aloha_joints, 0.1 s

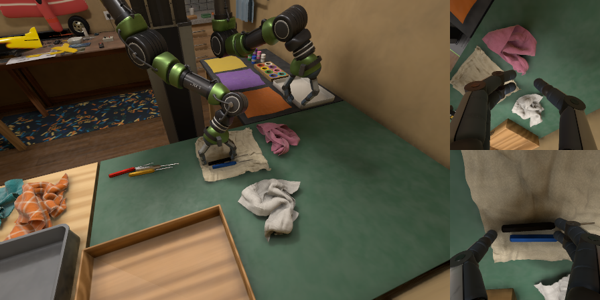R joints -43 26 50 -28 -104 -46, 457 65 30, 0 0 -100, 1 100 0, 95, tips 0 -56 145, 12 56 147, -12 56 147. L joints 17 -2 120 -15 -80 -159, 466 365 222, 0 0 -100, 77 64 0, 28, tips 0 23 145, 12 -22 146, -12 -22 147. Torso joints 737. Base. Camera 985 -63 600, -69 21 -70, 32 95 -4
[0.291, -0.042, 2.089, -0.256, -1.395, -2.779, 0.22, 0.000, 0.023, 0.145, 0.012, -0.022, 0.146, -0.012, -0.022, 0.147, -0.758, 0.448, 0.866, -0.497, -1.808, -0.796, 0.75, 0.000, -0.056, 0.145, 0.012, 0.056, 0.147, -0.012, 0.056, 0.147, 0.737, 0.000, 0.000, 0.000]

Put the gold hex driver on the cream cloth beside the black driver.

[0.291, -0.042, 2.089, -0.256, -1.395, -2.779, 0.23, 0.000, 0.023, 0.145, 0.012, -0.023, 0.146, -0.012, -0.022, 0.147, -0.758, 0.444, 0.879, -0.498, -1.817, -0.801, 0.79, 0.000, -0.061, 0.145, 0.012, 0.059, 0.147, -0.012, 0.059, 0.147, 0.737, 0.000, 0.000, 0.000]
